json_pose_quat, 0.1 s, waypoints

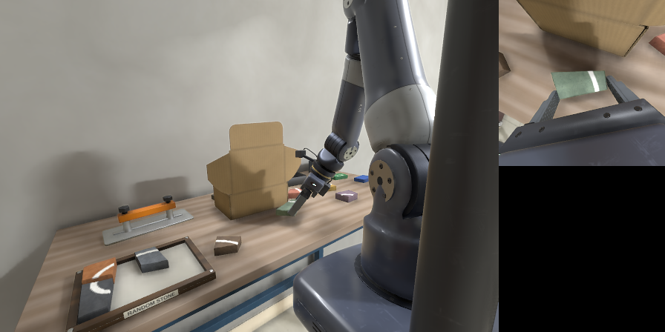R 408 -22 45, 41 38 -83, 68 -74 0, 92. Base. Camera -143 374 322, 89 -40 -21, -41 -91 -5
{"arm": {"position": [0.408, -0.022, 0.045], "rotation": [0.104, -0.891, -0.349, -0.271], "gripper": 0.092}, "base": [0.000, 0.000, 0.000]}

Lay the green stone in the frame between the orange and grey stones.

{"arm": {"position": [0.402, 0.022, 0.074], "rotation": [0.119, -0.869, -0.398, -0.268], "gripper": 0.082}}
